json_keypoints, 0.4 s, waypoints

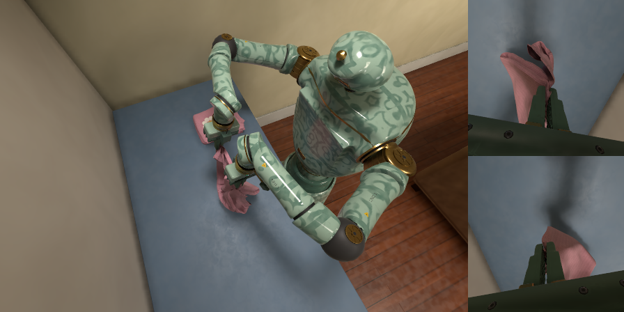R 510 -82 272, 20 2 -98, -98 -6 -20, 5. L 500 82 270, 19 2 -98, 98 7 19, 5. Base. Camera 600 319 971, -16 -43 -89, -92 38 -2
{"right": {"points": [486.0, -84.1, 389.5, 522.0, -81.5, 274.4, 497.8, -83.0, 269.4]}, "left": {"points": [476.6, 79.3, 387.8, 511.7, 82.8, 272.4, 487.3, 81.1, 267.6]}, "base": [0.0, 0.0, 0.000]}

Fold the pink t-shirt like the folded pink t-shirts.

{"right": {"points": [477.7, -84.1, 429.3, 519.4, -81.1, 316.0, 494.0, -82.7, 309.7]}, "left": {"points": [469.1, 78.2, 428.6, 506.5, 82.2, 314.2, 487.1, 80.8, 309.6]}, "base": [-0.1, 0.0, 0.000]}
